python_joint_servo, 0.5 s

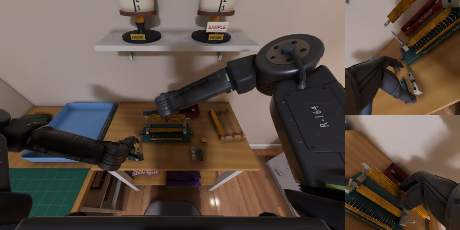R joints 110 9 -121 106 62 -66 111, 501 28 145, 0 0 -100, 100 -5 0, 17, tips 12 23 104, 19 53 105, 5 53 105, -9 35 47, -18 35 43. L joints 94 53 -134 142 19 -75 114, 369 183 54, 0 0 -100, -100 -8 0, 74, tips 13 4 104, 20 -83 105, 5 -83 105, -8 -34 56, -18 -33 50. Torso joints 720. Base. Head 0 49. Camera 133 2 587, 66 0 -75, 0 -100 0
right.servo_j([1.916, 0.149, -2.118, 1.854, 1.082, -1.154, 1.936])
right.gripper.move(0.017)
right.move_thumb(0.012, 0.023, 0.104)
right.move_index(0.019, 0.053, 0.105)
right.move_middle(0.005, 0.053, 0.105)
right.move_ring(-0.009, 0.035, 0.047)
right.move_little(-0.018, 0.035, 0.043)
left.servo_j([1.638, 0.931, -2.343, 2.483, 0.332, -1.317, 1.987])
left.gripper.move(0.074)
left.move_thumb(0.013, 0.004, 0.104)
left.move_index(0.020, -0.083, 0.105)
left.move_middle(0.005, -0.083, 0.105)
left.move_ring(-0.008, -0.034, 0.056)
left.move_little(-0.018, -0.033, 0.050)
torso.move(0.720)
base.move(0.000, 0.000, 0.000)
head.move(0.002, 0.852)

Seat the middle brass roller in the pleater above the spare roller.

right.servo_j([1.869, 0.133, -2.119, 1.836, 1.029, -1.138, 1.930])
right.gripper.move(0.002)
right.move_thumb(0.012, 0.043, 0.097)
right.move_index(0.018, 0.043, 0.102)
right.move_middle(0.004, 0.042, 0.100)
right.move_ring(-0.009, 0.036, 0.047)
left.servo_j([1.638, 0.931, -2.343, 2.484, 0.330, -1.318, 1.988])
left.gripper.move(0.075)
left.move_index(0.020, -0.084, 0.105)
left.move_middle(0.005, -0.082, 0.105)
left.move_little(-0.018, -0.033, 0.049)
head.move(0.004, 0.851)
